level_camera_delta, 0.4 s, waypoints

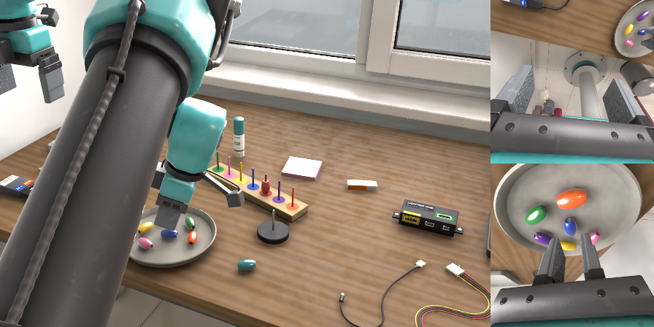R -141 530 737, -34 94 3, -8 0 -100, 24. L -362 307 791, 0 100 0, 92 0 -39, 94. Camera 584, 0 50 87, 100 1 0

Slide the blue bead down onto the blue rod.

R490523502500501500500
